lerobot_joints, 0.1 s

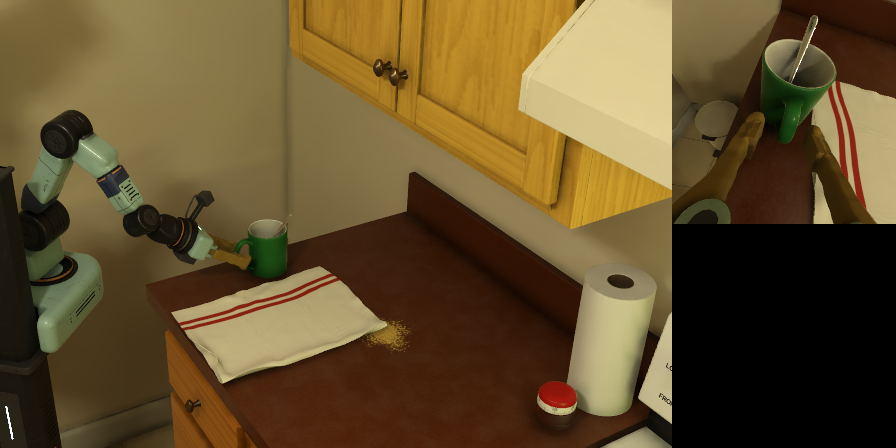R joints 95 16 131 101 40 42, 172 -354 972, 59 -58 -56, -71 -71 -1, 44. Torso joints 687. Camera -1363 -935 1962, 85 21 -49, 25 -97 2
{"j1.pos": 95.1, "j2.pos": 15.6, "j3.pos": 130.6, "j4.pos": 101.1, "j5.pos": 40.5, "j6.pos": 41.8, "grip.pos": 44, "t1.pos": 686.7}

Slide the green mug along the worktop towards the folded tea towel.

{"j1.pos": 96.8, "j2.pos": 12.5, "j3.pos": 132.1, "j4.pos": 98.0, "j5.pos": 41.0, "j6.pos": 43.7, "grip.pos": 44, "t1.pos": 686.8}
